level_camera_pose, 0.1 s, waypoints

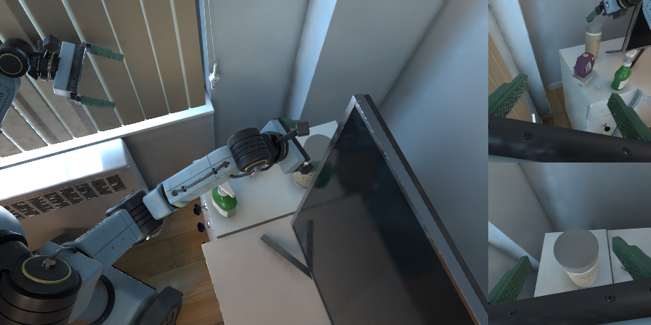R 182 797 433, 71 59 40, 49 0 -87, 110. L -279 755 571, 94 35 0, -9 25 -96, 110. Camera 1029, 3 90 43, 100 -4 0
R546699358571559540549500413110 L430689393594535500491525404110

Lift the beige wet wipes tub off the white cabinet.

R546701358
